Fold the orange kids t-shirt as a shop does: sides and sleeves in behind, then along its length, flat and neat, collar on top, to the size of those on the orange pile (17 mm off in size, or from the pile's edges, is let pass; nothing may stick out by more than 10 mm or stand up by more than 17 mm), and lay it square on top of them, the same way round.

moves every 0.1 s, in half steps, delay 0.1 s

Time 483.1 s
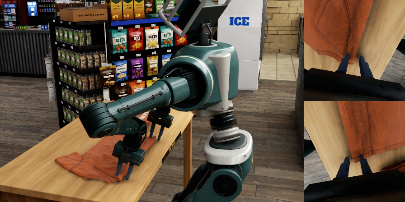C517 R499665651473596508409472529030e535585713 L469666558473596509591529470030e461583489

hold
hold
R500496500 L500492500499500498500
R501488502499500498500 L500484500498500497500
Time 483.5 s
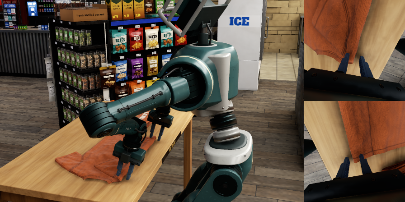C517 R499665651473596509409472529030e535585713 L470666558473596509591528470030e462583488

R501482502499500496500 L500476503499500496500
R498480501 L496472505499500496500
R496478501500500497500 L493470508499500496500
R494476505499500496500 L490468510498500494500
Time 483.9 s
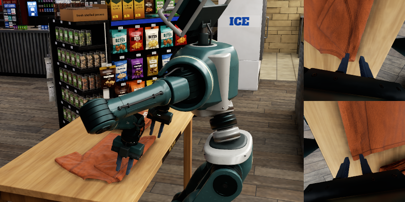C517 R499661651476597508408474529030e535583713 L469661559477597508592524470030e461580488

R488474507498500494500 L478466517498500494500e488468511
R480474507498500494500 L466466521498500494500
R470476510498500494500 L456470525498500494500
R464476512498500494500e490472500 L452478529497500492500
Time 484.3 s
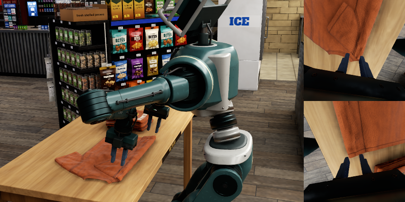C517 R496656653480598507407479530030e535579714 L463653563481598506593520470030e459573490

R460484513497500492500 L450486533498500494500
R458492514497500492500 L446492535498500494500
R455494514498500494500 L442496536498500494500
R452496516500500493500 L439496539498500494500
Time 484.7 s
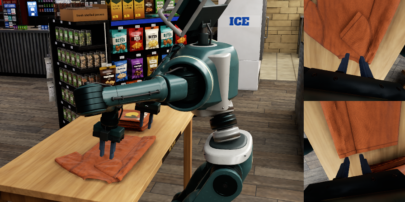C517 R487652656485599504406485530030e533574714 L452650570487599504594514470030e456570496

R450498517500500493500 L435498539498502494500
R448498517498502494500 L433498541498502494500e481498547
R446498518498502494500 L434498542499500496500e482498549
R446498518499500496500 L434498542499500496500e484500552
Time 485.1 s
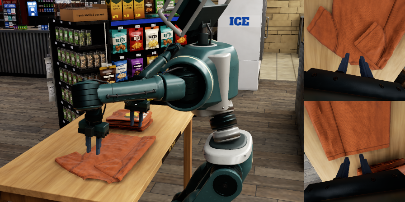C517 R475651659491600503405491531030e528573712 L437650579492600502595508469030e452570506

R450500517499502496500 L436500538499502496500
R452500516499502496500 L438500537499502496500
R455504514499500496500 L442504536
R458508514498500497500 L445510534499500498500
